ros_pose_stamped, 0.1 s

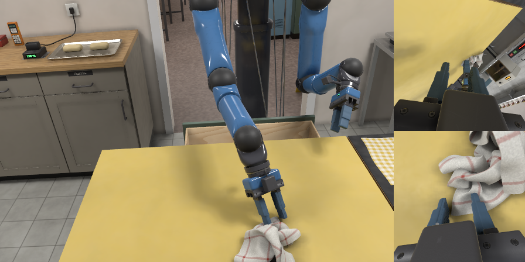R 815 -56 822, 53 27 -81, 45 -89 0, 40. L 513 203 905, 75 -35 -56, 65 27 71, 34. Base. Camera 1492 -210 1547, -84 -4 -54, -1 100 -7
right_pose: {position: {x: 0.8153, y: -0.0564, z: 0.8216}, orientation: {x: -0.926, y: -0.218, z: -0.301, w: 0.073}}
right_gripper: {position: 0.0395}
left_pose: {position: {x: 0.5127, y: 0.2033, z: 0.9053}, orientation: {x: 0.589, y: 0.658, z: 0.138, w: 0.449}}
left_gripper: {position: 0.0344}
base: {forward: 0.0000, left: 0.0000, turn_left: 0.000}

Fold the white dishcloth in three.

right_pose: {position: {x: 0.8153, y: -0.0561, z: 0.8197}, orientation: {x: -0.926, y: -0.217, z: -0.301, w: 0.073}}
right_gripper: {position: 0.0335}
left_pose: {position: {x: 0.5126, y: 0.2033, z: 0.9052}, orientation: {x: 0.589, y: 0.658, z: 0.138, w: 0.449}}
